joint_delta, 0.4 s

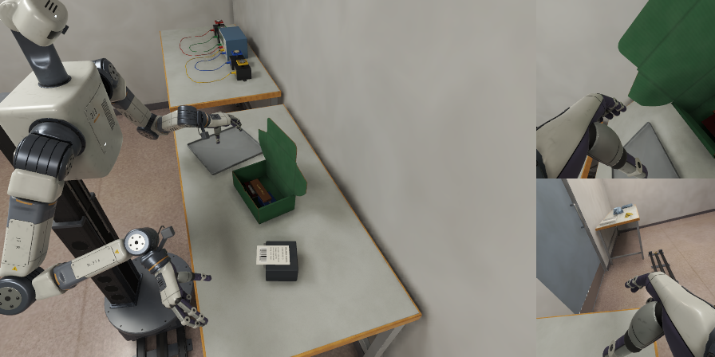R joints -27 32 12 133 -17 -76 126, 414 -464 1025, 76 -7 -64, -9 -100 0, 96, tips 15 -11 123, 23 106 124, 6 106 125, -10 40 66, -21 39 60. L joints 11 25 -29 129 -24 -98 43, 491 247 1039, 22 31 -92, -88 -33 -33, 94, tips 15 8 124, 21 -101 125, 4 -102 125, -13 -102 121, -28 -98 106. Torso joints 834. Base. Camera 538 -845 1807, 8 72 -69, 99 -11 0

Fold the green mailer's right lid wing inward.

R498499501499500503500500t500499500i500500500m500500500r500500500l501499500 L500500500499499500500501t500499500i500500500m500500500r500500500l499497498 T457
